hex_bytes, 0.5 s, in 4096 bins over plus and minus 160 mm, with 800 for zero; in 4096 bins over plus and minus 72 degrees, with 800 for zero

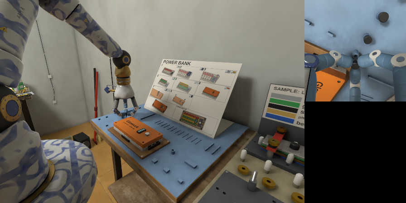R -123 288 626, 1 100 0, 76 -1 66, 10, tips 0 -13 132, 12 6 132, -11 6 132. Base. Camera 1184, 0 33 94, 100 1 0

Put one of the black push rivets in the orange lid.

2D17E86D8800800800FFF80080080080080080080080180F800800800
